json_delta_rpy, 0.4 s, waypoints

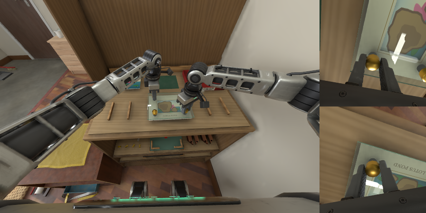R 437 -139 850, 0 0 -100, -54 84 0, 25. L 539 21 850, 0 0 -100, -100 -8 0, 25. Base. Camera 116 -2 1273, 63 -1 -78, -2 -100 0

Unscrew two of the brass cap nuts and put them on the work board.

{"right": {"position": {"x": -0.1, "y": 0.2, "z": -0.5}, "rotation": {"roll": 0.0, "pitch": 0.0, "yaw": 12.2}, "grip": 0.17}, "left": {"position": {"x": 0.1, "y": 0.0, "z": 0.0}, "rotation": {"roll": 0.0, "pitch": 0.0, "yaw": 12.2}, "grip": 0.17}}
